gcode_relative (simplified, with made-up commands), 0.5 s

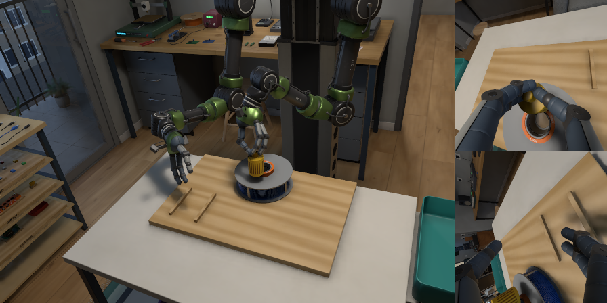R 623 -155 943, 49 60 -63, -21 -62 -75, 88, tips 0 -53 146, 12 52 147, -12 53 146. L 490 31 995, 60 37 -71, 16 -92 -35, 3, tips 0 11 145, 12 -2 144, -12 -17 147. Base. Camera 1350 529 1681, -68 -47 -56, -50 86 -12

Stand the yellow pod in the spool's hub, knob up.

T1 G91 G1 X0.0 Y0.0 Z0.0 A0.0 B0.0 C0.0 S88.5
T2 G91 G1 X-33.2 Y-0.9 Z-2.2 A0.1 B0.0 C8.5 S0.0
